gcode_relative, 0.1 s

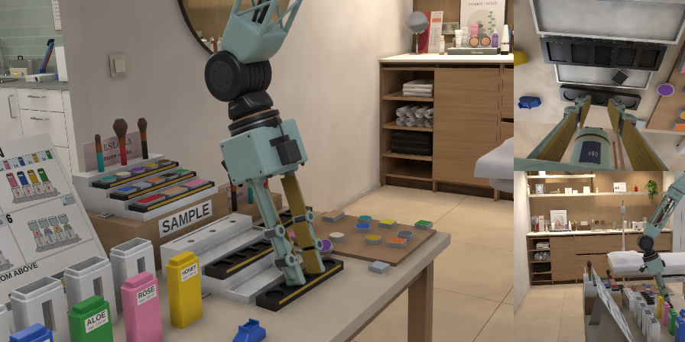R 626 -25 39, -35 2 -94, -6 -100 0, 44. Camera 93 798 455, 58 -77 -25, -81 -59 -5

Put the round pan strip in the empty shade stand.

G91 G1 X0.0 Y0.0 Z8.0 A0.0 B0.0 C0.0 S33.2
